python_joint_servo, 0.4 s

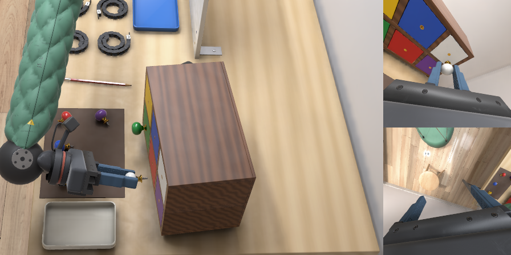R joints 107 27 -85 122 -70 93 -84, 541 48 399, 0 0 -100, 0 100 0, 110. L joints 94 41 -118 89 21 -93 -26, 969 436 167, 57 78 -25, 74 -35 57, 28. Torso joints 675. Camera 1497 41 1222, -42 43 -80, 61 79 10
right.servo_j([1.872, 0.468, -1.477, 2.126, -1.230, 1.621, -1.464])
right.gripper.move(0.110)
left.servo_j([1.645, 0.714, -2.062, 1.550, 0.370, -1.623, -0.458])
left.gripper.move(0.028)
torso.move(0.675)

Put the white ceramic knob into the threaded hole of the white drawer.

left.servo_j([1.642, 0.720, -2.057, 1.529, 0.371, -1.605, -0.466])
left.gripper.move(0.022)
